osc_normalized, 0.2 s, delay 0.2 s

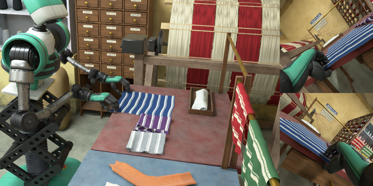R 442 -52 801, 61 -9 -78, 78 -11 62, 25, tips 15 27 124, 21 66 126, 4 67 125, -13 67 121, -27 70 109. L 477 188 802, 59 -8 -80, -79 11 -60, 26, tips 15 -26 124, 21 -67 125, 4 -67 125, -12 -68 121, -27 -70 109. Base. Camera 626 -1509 1513, -3 92 -39, 100 5 3

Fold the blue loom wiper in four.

[0.010, 0.000, 0.015, 0.009, 0.076, 0.000, 0.60, 0.000, 0.006, 0.000, 0.000, -0.015, 0.003, 0.000, -0.019, 0.000, 0.000, 0.007, 0.000, 0.000, 0.000, 0.000, 0.009, 0.002, 0.015, 0.010, 0.078, 0.001, 0.55, 0.000, 0.000, 0.000, 0.000, 0.006, 0.000, 0.000, 0.018, -0.001, 0.000, -0.007, 0.000, 0.000, 0.000, 0.000, 0.000, 0.000, 0.000]
